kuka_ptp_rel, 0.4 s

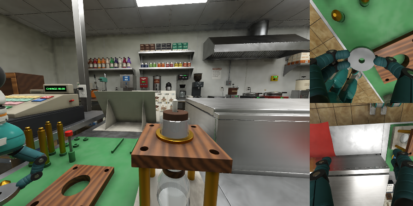R joints 104 89 -62 107 116 -109 -43, 377 -321 360, 0 0 -100, 0 100 0, 126, tips 0 -75 146, 12 74 147, -12 74 147. L joints 88 90 -96 127 -93 64 24, 346 322 67, 1 0 -100, 85 -52 1, 44, tips 0 32 130, 12 -29 130, -12 -29 130. Torso joints 479. Base. Head 5 7. Camera 200 8 275, 99 8 -13, 8 -100 0

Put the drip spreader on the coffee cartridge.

R: PTP_REL {A1 -0.33, A2 -0.19, A3 -0.22, A4 -0.11, A5 -0.14, A6 0.20, A7 -0.12}
L: PTP_REL {A1 9.88, A2 -8.06, A3 3.39, A4 0.82, A5 8.08, A6 7.44, A7 6.45}
L: GRIP(29.0)
SET_torso({t1 1.2})
